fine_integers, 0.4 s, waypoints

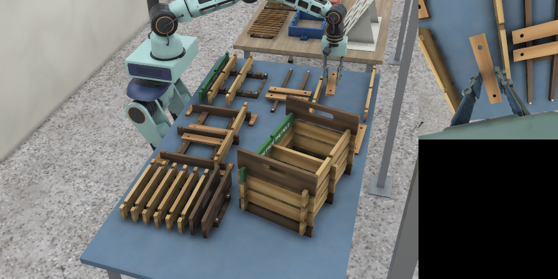R 696 137 890, 3 -1 -100, -100 -7 -3, 33. Base. Camera 898 -1630 1944, -32 73 -61, 93 35 -7
69625,13706,89027,-22842,21298,-426,3281,0,0,0

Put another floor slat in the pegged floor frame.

57559,4770,90938,-26217,15129,-1232,135,-15,-18,0
